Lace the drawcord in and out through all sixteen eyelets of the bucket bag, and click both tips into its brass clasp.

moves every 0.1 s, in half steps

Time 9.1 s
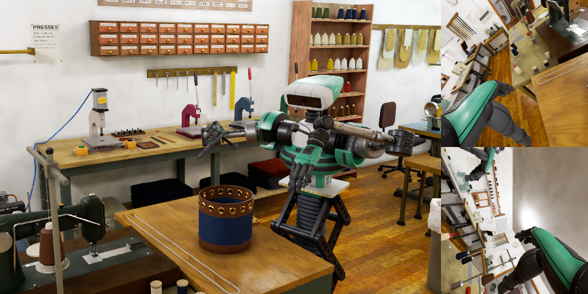C515 R488615677456551426531431434096t515488623i521606624m504606625r487607622l472604602e490633809 L571631626500600501564499577096t515512623i521394624m504394625r487393622l472396602e666602667

R439602574541544383500
R438594588541550400500
R443584598540552415500
R454572601538552426500
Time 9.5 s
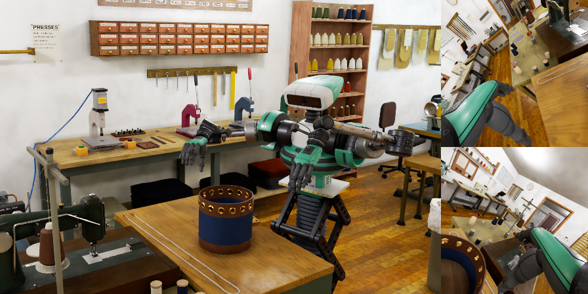C515 R478635693488587453464452420096t515488623i521606624m504606625r487607622l472604602e491633818 L571631626500600501564499577096t515512623i521394624m504394625r487393622l472396602e666602667

R464560601535550434500
R475548596534546443500
R484538591529540452500e507496528
R491528581526536459500
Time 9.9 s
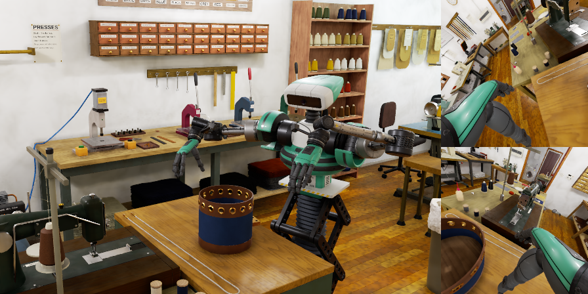C515 R472649717523594475423502436096t515488623i521606624m504606625r487607622l472604602e493631825 L571631626500600501564499577096t515512623i521394624m504394625r487393622l472396602e666602667

R497520570524532465500
R499512557522526471500
R501508546517520478500
R501504536512514484500
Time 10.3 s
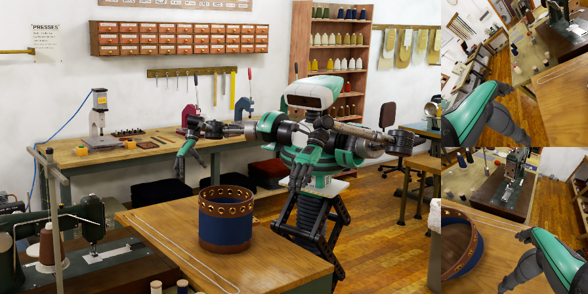C515 R473652730539591482416527454096t515488623i521606624m504606625r487607622l472604602e494630829 L571631627500600501564499577096t515512623i521394624m504394625r487393622l472396602e666602667

R501502521507508490500
R501500508
R500500503
hold
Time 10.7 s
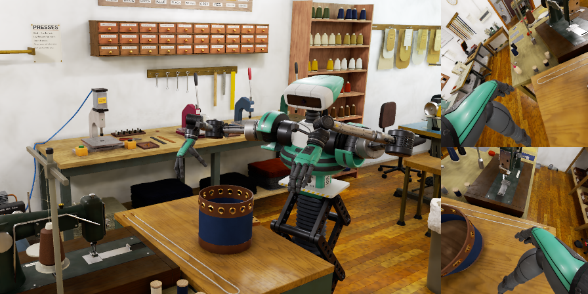C515 R473653734543589484415534460096t515488623i521606624m504606625r487607622l472604602e494629830 L571631626500600501564499577096t515512623i521394624m504394625r487393622l472396602e666602667

hold
Rm500499500
Ri498500500m500485500r500492501l500498501
Ri496500500m500453485r500462496l502480507
Ri495500500m501444465r502437471l505448498
Ri496500500m502456453r502445450l507437471
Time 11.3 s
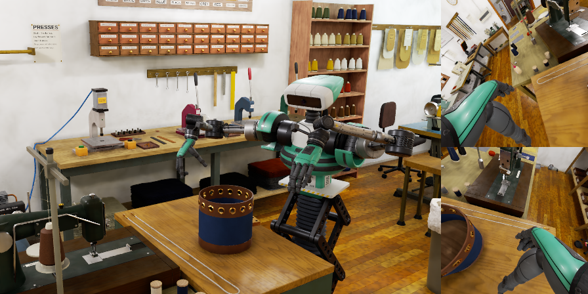C515 R473653734543589484415534460082t515488623i518606624m504563612r487569617l473582609e494629830 L571631626500600501564499577096t515512623i521394624m504394625r487393622l472396602e666602667

Rm502481463r502471450l505456452
Rr501494474l503484462
Rm501499493l500501482
Rm500499498r501500498
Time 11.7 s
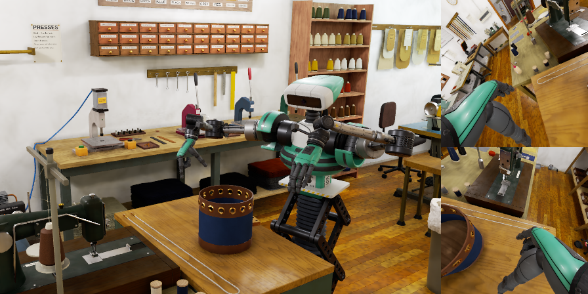C515 R473653734543589484415534460072t515488623i515605624m506544575r490540570l479538563e494629830 L571631626500600501564499577096t515512623i521394624m504394625r487393622l472396602e666602667

R500498500t500505501i500490501r500500496l500501496 L496502509t500495501i500505501m500506500r500506500l500504502
R499496502500502500500t500511502i500484501 L483508525501498498500t500489501i500511501m500511500r500511500l500508504
Rt500511501i500484497 L470514543504494495500t500489501i500512501m500512500r500512500l500508504
Rt500511500i500487489 L460516555504494495500t500487500i500512500m500512500r500512500
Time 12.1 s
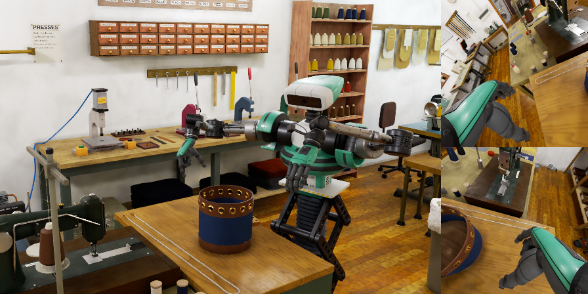C515 R473652734543589484415534460058t515495625i515593625m506543574r490540566l478539560e494629830 L568632630501600501563498578088t515505624i521403626m504401625r488401622l472401605e664602666

Rt500510495i501488483 L457516563502494497500t500488500i500511500m500512500r500512500l501506503
Rt500511488i501490486 L457516563501494496500t500488500i500511500m500512500r500512500l501509503e463482499
R500498500t501512483i501490493 L457514563501494496500t500487500i500511500m500512500r500512500l500514502e459478501
Rt501510486i501490498 L459514564502494497500t500488500i500512500m500512500r500512500l500515501
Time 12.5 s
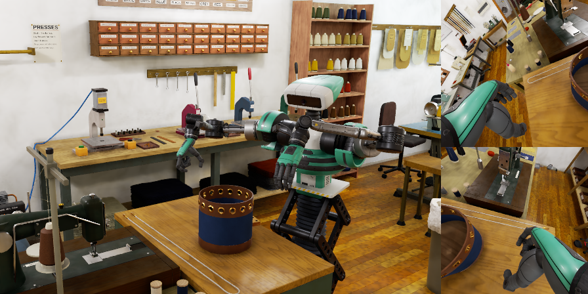C515 R473652734543589484415534460034t516511614i517576608m506543574r490540566l478539559e494629830 L558636645504600503558495581056t515489624i521418626m504418625r488417622l473413609e655598666

Rt501512492i501488500 L459516564502494497500t500490500i500512500m500512500r500512500l500512500
Rt500511497i501490500 L459516564501494498500t500492500i500505500m500505500r500505500l500505500
Rt501511499i501495500 L459516564501494498500t500498500i500504500m500504500r500504500l500505500
Rt501508500i501497500 L459516564500494497500t500497500m500502500e447482510
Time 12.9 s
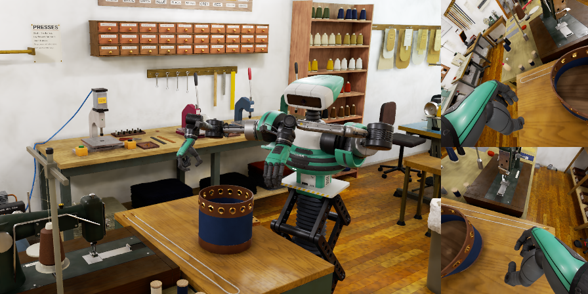C515 R473652734543589484415534460014t517524606i518564608m506543574r490540566l478539559e494629830 L550639658506600505554493584036t515478624i521428626m504428625r488427622l472424609e645596666

Rt501506500i500498500 L459516564498494499500i500504499
Rt500501500i500497499 L460516565498494499500t501490498i500507499m500504499
Rt500504497i501490495m500500498r500501498l501500498 L462518564500494500500t500499500i501500500m500501500
Rt500501500i499500500m500501500r500501500l501500500 L462516564499494502500i500498500m500499500
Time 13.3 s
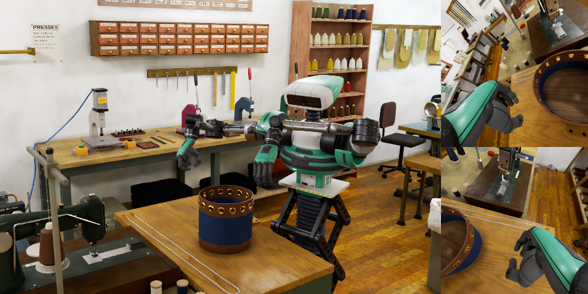C515 R473652734543589484415534460007t517530606i518560607m506543574r490540566l479539559e494629830 L541643672507600504551493586025t516472624i521433625m504431625r488429622l472427609e633594669

Rt500503498i500497499 L462518564499494502500e444490520
Rt500500501i499505502m500500501r500500501l500500501 L460518565499494502500m500499500
L462518564499492502500
L462520564498494503500
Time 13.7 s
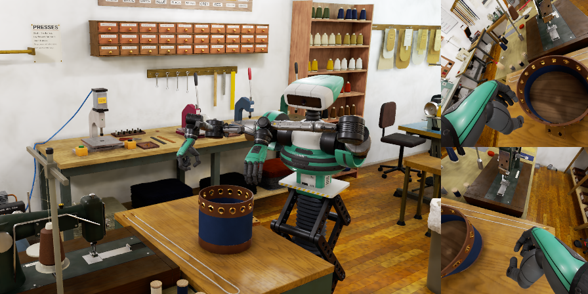C515 R473652734543589484415534460005t518532606i518561607m506544574r490540566l479539559e494629830 L533647686506600503546495589032t515476624i521430625m504429625r488429622l472427609e621592674

Ri500501501 L462522564498494503500
L462522564498494503500e443498535
L463522565496494505500
L463522565496494505500
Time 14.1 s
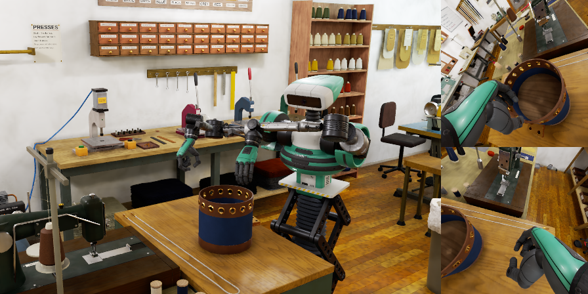C515 R473652734543589484415534460006t518532606i518562608m506543574r490540566l479539559e494629830 L525651698504600502543497590032t515476624i521430625m504429625r488429622l472427609e608592681

L468522559499494504500
L473518549499494504500
R500500500501502498500 L480512533
L492506514
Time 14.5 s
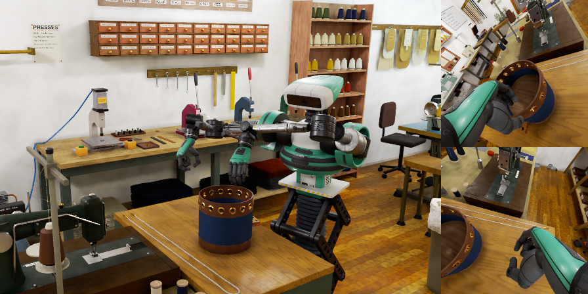C515 R472652734543589484415534461006t518532606i518562608m506543574r490540566l479539559e494629830 L518656710501600500539500592032t515476624i521430625m504429625r488429622l472427609e599595688

R503498500500500500500
hold
hold
hold
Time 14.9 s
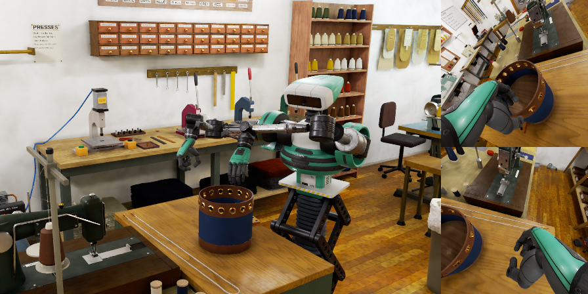C515 R473652734543589484415534461006t518532606i518562608m506543574r490540566l479539559e494629830 L518656710501600500539500592032t515476624i521430625m504429625r488429622l472427609e599595688

L498508503502500501500t500497500i500501500m500503500r500503500l500503500
L495518506t500495500i500503500m500505500r500505500l500505500
R500500500 L496530505t500495500r500505500l500505500e492508504
L499536502t500495500i500503500m500505500r500505500l500505500
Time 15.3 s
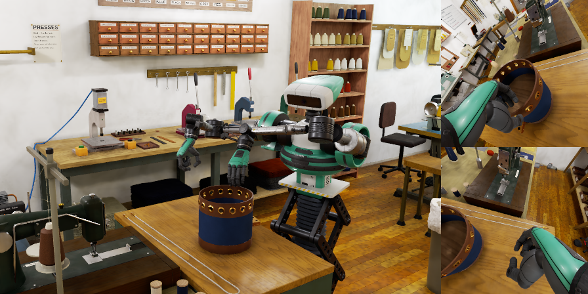C515 R473652734543589484415534461006t518532606i518562608m506543574r490540566l479539559e494629830 L517660711500600501539499592025t515472624i521432625m504434625r488433622l472431609e598596688

L500532500t500496500i500503500m500505500r500505500l500505500
L500522500t500496500i500503500m500505500r500505500l500505500e495522494
L500512500t500496500i500503500m500505500r500505500l500505500e496524492
Lt500496500i500503500m500505500r500505500l500505500e499520492
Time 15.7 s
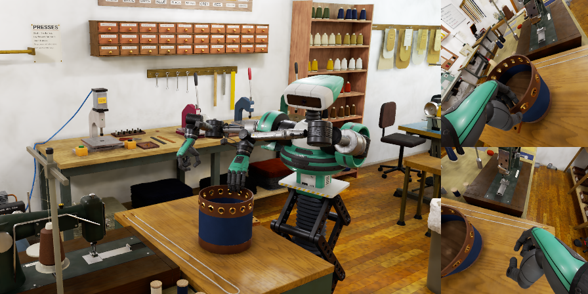C515 R473652734543589484415534461006t518532606i518562608m506543574r490540566l479539559e494629830 L517665711500600501539499592017t515468624i521435625m504439625r488438622l472436609e597600687

Lt500496500i500503500m500505500r500505500l500505500
Lt500496500i500503500m500505500r500503500l500501500
Lt499495500i500504500m500505500r500500499
Lt499495500m500503500r500499499
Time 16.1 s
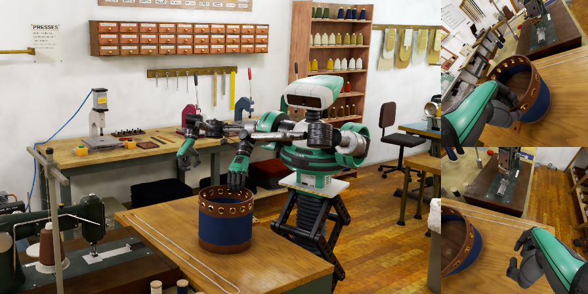C515 R473652734543589484415534461006t518532606i518562608m506543574r490540566l479539559e494629830 L517665711500600501539499592008t516464625i521439625m504444626r487442622l472439609e597601687

Lt500495500i500504501m500500499
L504500501t500500499i500504500m500500499
L514498498500510500500i500505500
L525498494500522500500t501490497i500505498m500504498
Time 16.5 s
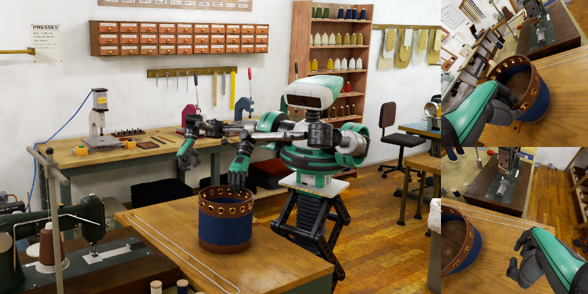C515 R472652734543589484415534461006t518532606i518562608m506543574r490540566l479539559e494629830 L518665711500600501541499591004t515461624i521442626m504443626r487440621l473438609e598601686

L541498489500534500500t503473489i499513494m500509496r500503499l500502500
L555498484500546500500t505460478i499521489m501514493r501505498l499503499
L564498476500552500500t504459474i498523488m501516492r501505498l498504499
L568498464500552500500i500522489e601496443
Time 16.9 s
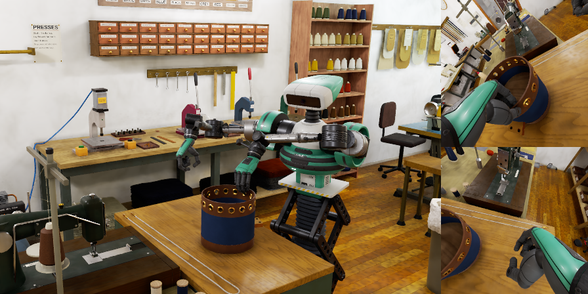C515 R472652735543589484415534461006t518532606i518562608m506543574r490540566l479539559e494629830 L527665709500600501568500574000t517457624i518444624m504444626r488443620l473440609e611601675

L566498452498552499500l499502500
L562498444500552497500t502460474
L556498437501552498500r500501500l500502500
L551498433501552498500
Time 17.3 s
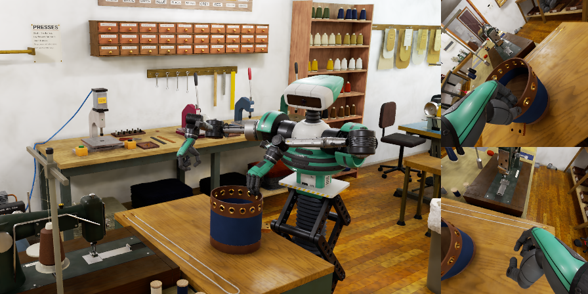C515 R473652734543589484415534461006t518532606i518562608m506543574r490540566l479539559e494629830 L540665699501600501591499542000t518457624i520444625m503445625r488444620l473442609e635603665

L544498428500552500500
L537498425500552500500t501460474m502513493r500502499l500501500e589522492
L528498421500552500500
L519498419500552500500
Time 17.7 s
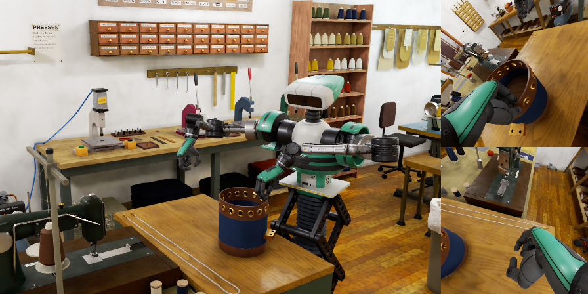C515 R473652734543589484415534461006t518532606i518562608m506543574r490540566l479539559e494629830 L549665685501600501600499505000t518457624i520444625m504445625r488445620l473444609e653609663

L510498420499554502500
L503498417499554502500t500460474r500501500l500501500
L496498416500554500500
L489498419500552500500
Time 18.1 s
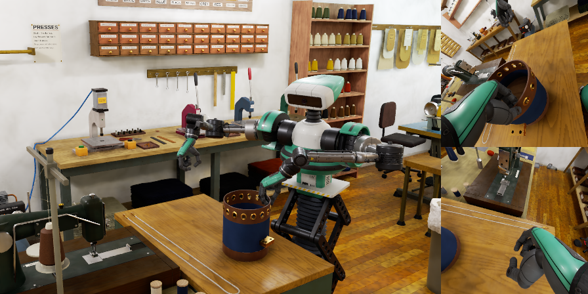C515 R473652734543589484415534461006t518532606i518562608m506543574r490540566l479539559e494629830 L551665669502600500594499467000t518456624i520444625m504446625r488446619l473444609e655615662

L480496424499552502500
L475496431499550502500t499460475r500501500l500501500e428510498
L475496446500542500500
L479496464500530500500
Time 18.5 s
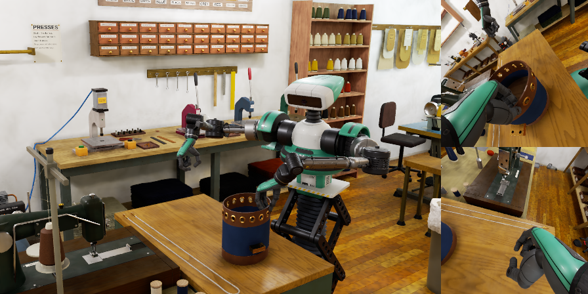C515 R473652734543589484415534461006t518532606i518562608m506543574r490540566l479539559e494629830 L548665654501600500577499437000t518456624i520444625m504446625r488446620l473445609e642618662

L485496484499516502500
Lt498461474r500502500l500501500
hold
L495496504
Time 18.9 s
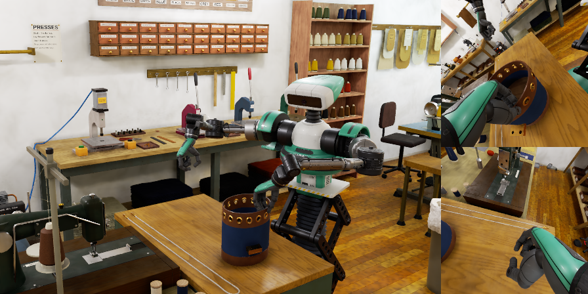C515 R473652734543589484415534461006t518532606i518562608m506543574r490540566l479539559e494629830 L547665652501600500573499431000t518456624i520444625m504446625r488447620l473446609e638619662

L499500502500500500500
Lt497460474i500521490r500503499l500501500
hold
hold
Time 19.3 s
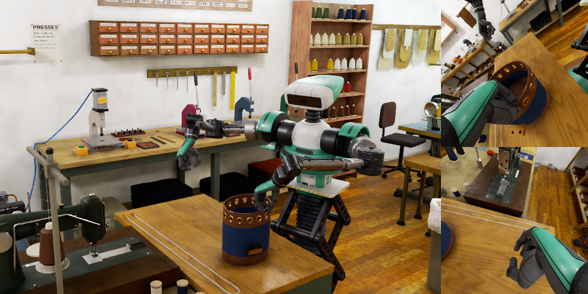C515 R473652734543589484415534461006t518532606i518562608m506543574r490540566l479539559e494629830 L547665652501600500573499431000t517456624i519444625m504446625r488447620l473447609e639619662

Li501522489r501504499l500501500
L493498502
Lt498469483i501518492m500509495r501503499
Lt498489496i499506498m500503499r500501499
Lt499500500i499499500m500499500r499499500l500499500
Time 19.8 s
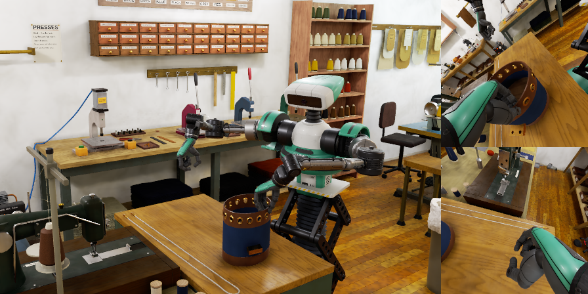C515 R473652734543589484415534461006t518532606i518562608m506543574r490540566l479539559e494629830 L547665652501600500573499431000t517457624i519444624m504446625r488448620l473447609e639619662

Lt500501499i500498500m501498500r499498500l500498500
Lt499500499i499497500m500497500r500497500l500497500
Lt499500499i499497500m500497500r500497500l500496500
Lt498504499i500494500m500494500r500494500l500493500
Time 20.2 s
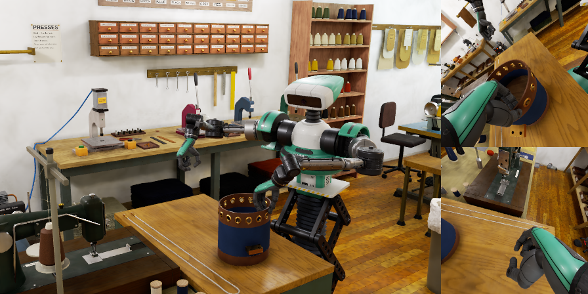C515 R473652734543589484415534461006t518532606i518562608m506543574r490540566l479539559e494629830 L547665652501600500573499431005t518462624i518441625m504443625r488445620l473444609e638619662

Lt497512499i501488500m500489500r500489501l500491500
Lt497519499i502485501m500489500r500486501l500488501
Lt498516500i502489501m500490501r500488501l500490501
Lt499507500i502496500m500495500l499490500
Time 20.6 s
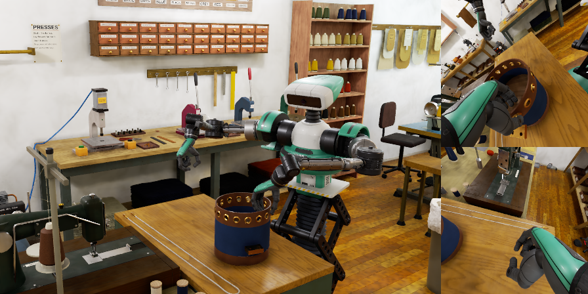C515 R473652734543589484415534461006t518532606i518562608m506543574r490540566l479539559e494629830 L546665652501600500573499431030t515475624i519429625m504433625r487433621l473434609e638619662

Lt500500501i501501500
L500498500500498500500i501502500m500499500
L500498500502492501500l500499500
L498492499502486501500
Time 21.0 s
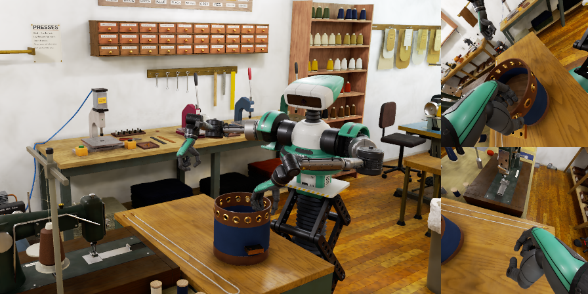C515 R473652734543589484415534461006t518532606i518562608m506543574r490540566l479539559e494629830 L546665652501600500574499433035t515478625i521428625m504429625r487429621l472426609e639619662

L500470500502488501500
L501446498
L501442498
L500454500
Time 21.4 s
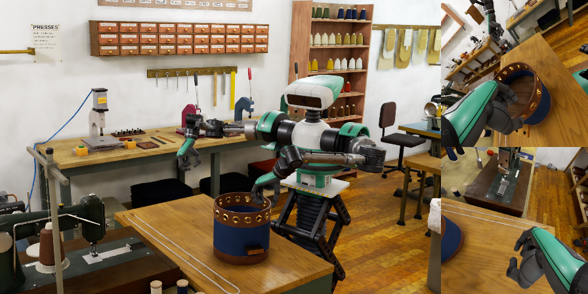C515 R473652734543589484415534461006t518532606i518562608m506543574r490540566l479539559e494629830 L546656652500600501578500437035t515478625i521428625m504429625r487429621l473426609e640616662

L502472501
hold
hold
L500500500
hold
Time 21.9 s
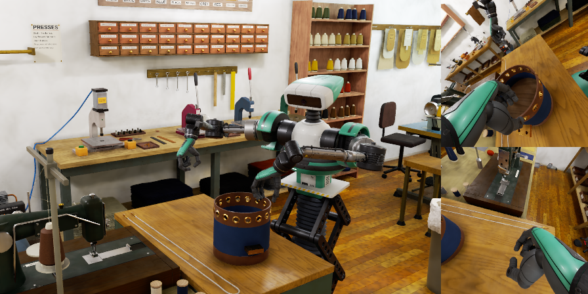C515 R473652734543589484415534461006t518532606i518562608m506543574r490540566l479539559e494629830 L546653652500600501578500437035t515478625i521428625m504429625r487429621l473426609e640615662

Lt500503500i499495501m500504498r500501500
Lt500514501i498484502m500517487r501511495l501505499
Lt500526500i496473500m501526469r502529475l504522490
Lt500530498i495472497m502523459r502531455l507535469
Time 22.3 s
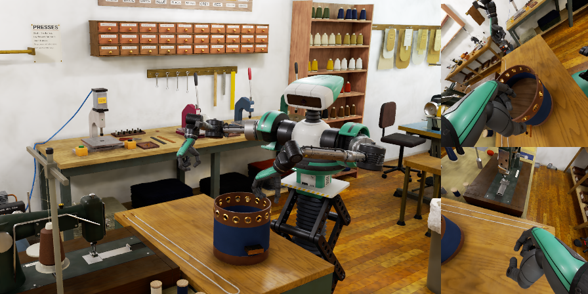C515 R473652734543589484415534461006t518532606i518562608m506543574r490540566l479539559e494629830 L546653652500600501578500437046t515490626i519413627m504445612r488442615l474434607e640615662

Lt500522497m502511467r502518456l505528459
Lm501502480r501505472l502512462
Lm500501491l500501479
Li500499500m500500495r500500498
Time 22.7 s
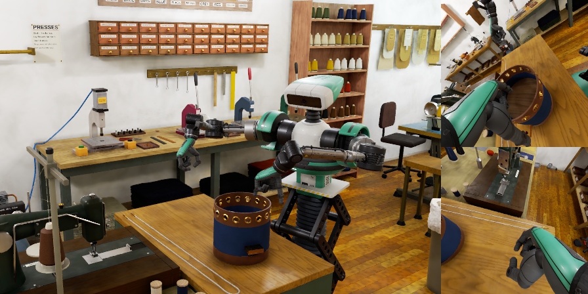C515 R473652734543589484415534461006t518532606i518562608m506543574r490540566l479539559e494629830 L546653652500600501578500437071t515512623i515395624m506457576r490461570l479461562e640615662

Lr500499496l500500497
Lr500499496
hold
hold
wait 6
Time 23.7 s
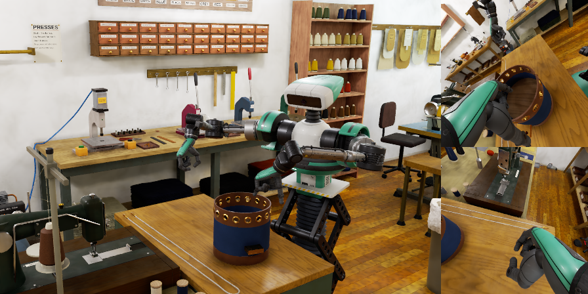C515 R473652734543589484415534461006t518532606i518562608m506543574r490540566l479539559e494629830 L546653652500600501578500437072t515512623i515394624m506456575r490460566l478461560e640615662

R490506503502498504500 L505502496501490498500t501491502i500502501
R479514504502498507500 L510502493505480496500t501486502i500508502e518492499
R465526506506496512500 L517502488509468492500t500483501i500511501
R453534509509494514500 L520500483510460490500t500487500i500512501
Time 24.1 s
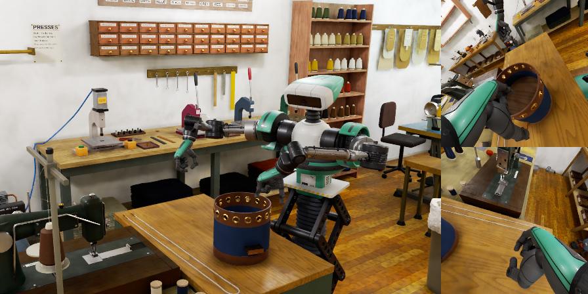C515 R470654735540590486414532460006t518532606i518562608m506543574r490540566l479539559e494629830 L548653651502600503584500445060t516502624i515399625m506456575r490460566l478461560e643614662

R444542510510494517500 L522502481513454490500t500489500i500511500
R442546511508494519500 L523500483513450490500t500488500i500512500
R442546511510492520500 L525498484511448488500t500484500i500512500
R444544510510492520500 L525496484511450488500t500487500i500511500e533488503
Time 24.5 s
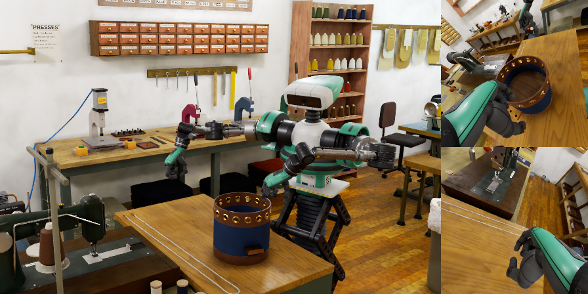C515 R455665737528596495413523457006t518532606i518562608m506543574r490540566l479539559e494631829 L553653647508599515598495481033t515484624i515417625m506456575r490460566l478461560e650613662

R444546510508494519500 L526498482513450490500t500490500i500512500e533484503
R442546511508494519500 L526500482512450491500t500492500i500512500
R442546511510494520500 L526500485512450491500t500493500i500512500
R444546510510494520500 L528500486512448491500t500497499i500505499m500500499
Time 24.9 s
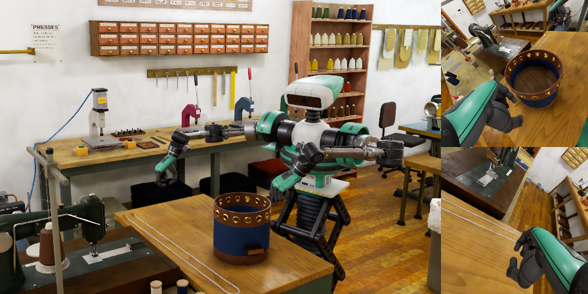C515 R443675740514599503412514454006t518532606i518562608m506543574r490540566l479539559e494634827 L559653644507596527598488517015t515473625i515431626m506456575r490460566l478461560e657610663

R443546512508494519500 L530498487512448491500t501482495i502519495m500500497r500500498l501500498
R443546512508492519500 L530500487512450491500t500498500i500504500m500500499r500500499l501500500
R444546510510492520500 L530500487509450492500t501488497i502513497m500500499r500500499l500500499e533488510
R444546510511494518500 L531502489509448492500t499507502i498494502m500500502r500500501l500500501e530484510
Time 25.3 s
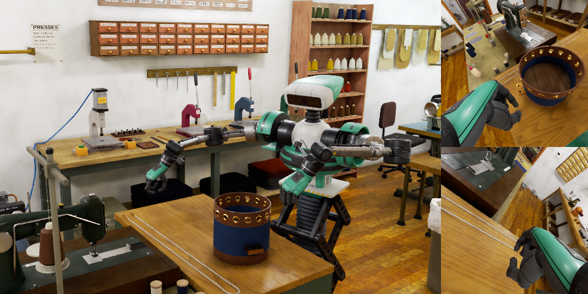C515 R431684742502600510413507451006t518532606i518562608m506543574r490540566l479539559e493637824 L564653642502593536586481547000t516464623i516441624m506456573r490460565l479461559e665609664

R446544512508494519500 L533500490509448494500i499495501
R445544513508494519500 L532500491509448494500
R446546515508494519500 L533500493509448494500
R448546513507494520500 L532500491509448494500
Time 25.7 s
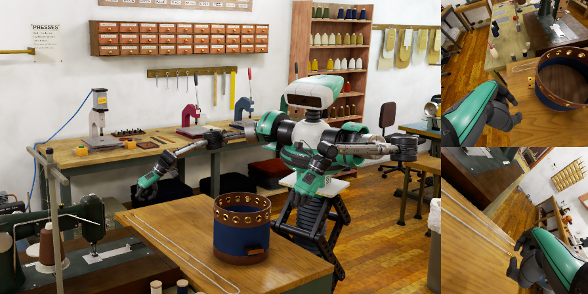C515 R419693745489598517415499447006t518532606i518562608m506543574r490540566l479539559e493640820 L570653640491591540561473574007t515469624i515437625m506456574r490460566l479461559e671608667

R449544511507494520500 L532502491509450494500
R452540511507494518500 L530502493508452496500
R463532509505496514500 L524502495505462496500
R477520507503496510500 L514500498502476497500
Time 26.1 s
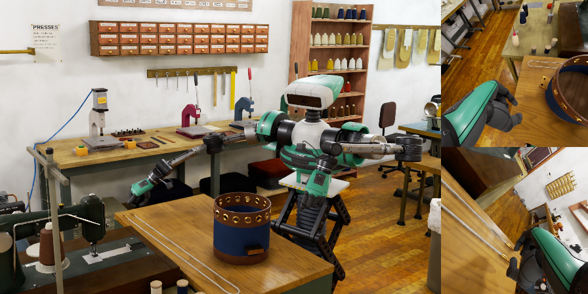C515 R407703748475594521418491443006t518532606i518562608m506543574r490540566l479539559e494644815 L577654638478589540528466590008t515469624i515437625m506456575r490460566l479461559e676608668

R489508504 L508500499501488498500
R497502500500500503500 L503500500
hold
hold
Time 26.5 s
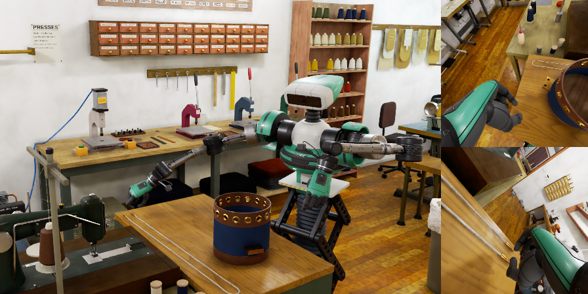C515 R406704749472594522419490442006t518532606i518562608m506543574r490540566l479539559e494645815 L578654638477589539523466591008t515469624i515437625m506456575r490460566l479461559e676608668

hold
hold
R494510501500498500500
R490522500500496500500
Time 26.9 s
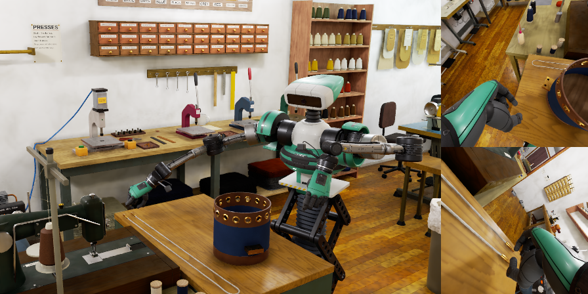C515 R405705748472594522419490442006t518532606i518562608m506543574r490540566l479539559e494645814 L578654638477589539523466591008t515469624i515437625m506456575r490460566l479461559e676608668

R493530500500496500500
R494530501
R499530502500498500500
R502526501
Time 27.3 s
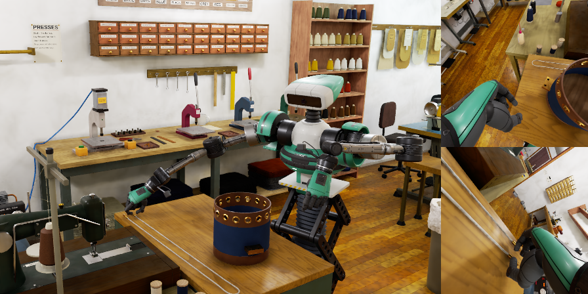C515 R404712749472594521421490440006t518532606i518562608m506543574r490540566l479539559e494647812 L578654638477589539523466591008t515469624i515437625m506456575r490460566l479461559e676608668

R502514501
R500504500
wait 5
R500498500
hold
hold
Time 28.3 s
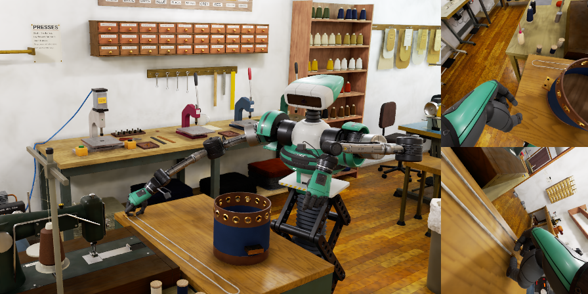C515 R404713748472594521421490440006t518532606i518562608m506543574r490540566l479539559e495648811 L578654638477589539523466591008t515469624i515437625m506456575r490460566l479461559e676608668

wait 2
R500500500
R500502500
hold
R500502500
R500502500
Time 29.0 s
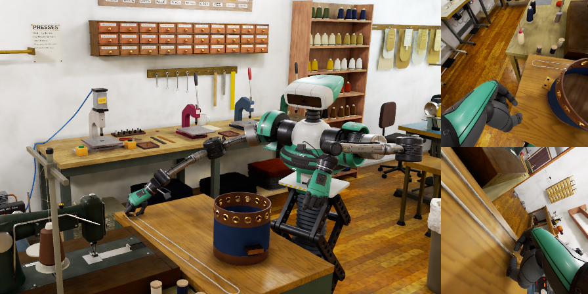C515 R404714748472594521421490440006t518532606i518562608m506543574r490540566l479539559e495648811 L578654638477589539523466591008t515469624i515437625m506456575r490460566l479461559e676608668

hold
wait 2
Rt500505500i500495500
hold
Ri500495500
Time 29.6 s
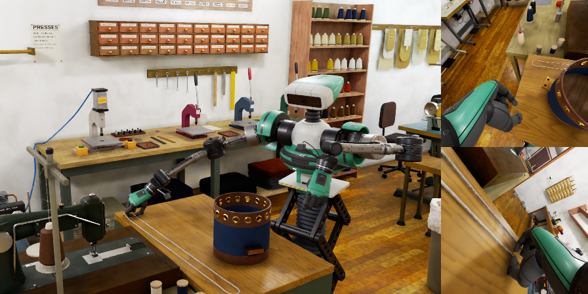C515 R404714748472594521421490440003t518534606i518560608m506543574r490540566l479539559e495649811 L578654638477589539523466591008t515469624i515437625m506456575r490460566l479461559e676608668

Rt500502500i501495500
Ri501495500
R500500500t500497500i500499499
Rt500500499i500498498m500500499r500500499l500500499
